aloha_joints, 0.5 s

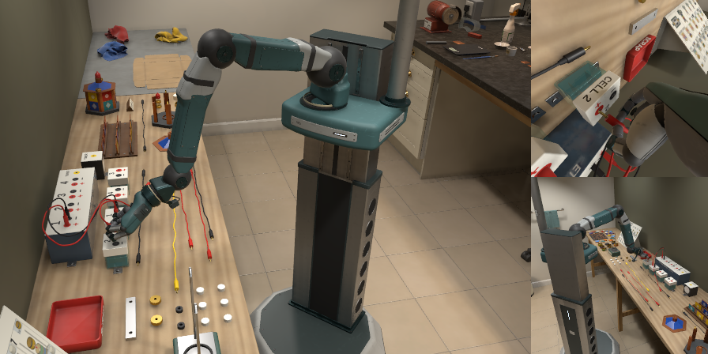R joints 29 68 97 -46 -87, 618 -347 106, 31 -86 -41, 87 43 -24, 0, tips 18 35 105, 20 56 108, 7 46 63. Torso joints 828. Base. Camera 1353 645 947, -72 -47 -50, -55 83 1
[0.506, 1.186, 1.688, -0.811, -1.514, 0.00, 0.018, 0.035, 0.105, 0.020, 0.056, 0.108, 0.007, 0.046, 0.063, 0.828, 0.000, 0.000, 0.000]

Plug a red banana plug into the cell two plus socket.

[0.505, 1.213, 1.639, -0.787, -1.510, 0.00, 0.020, 0.044, 0.101, 0.021, 0.045, 0.101, 0.007, 0.045, 0.062, 0.828, 0.000, 0.000, 0.000]
